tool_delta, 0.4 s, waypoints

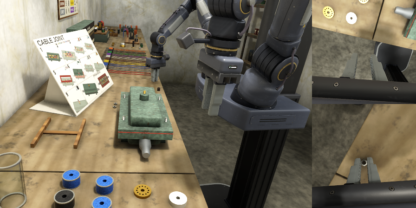R 30 411 1368, 0 100 -1, -74 0 -67, 12. L 143 210 524, -1 100 0, -24 0 97, 26. Base. Camera 427, 4 38 92, 100 -9 0

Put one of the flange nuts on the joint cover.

R573560448501500445495 L500500500 B500500500
